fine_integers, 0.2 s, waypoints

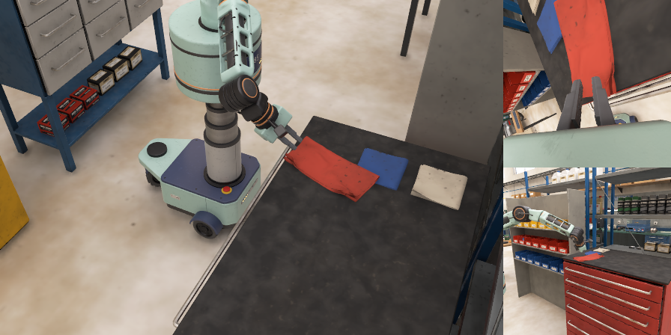R 559 -551 1071, 61 28 -74, -27 -80 -54, 14. Camera 916 -1555 2025, -32 64 -70, 90 44 -1
55865,-55140,107131,-24961,6127,-7776,1379

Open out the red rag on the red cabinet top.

59672,-54911,111417,-24522,6998,-8207,1779
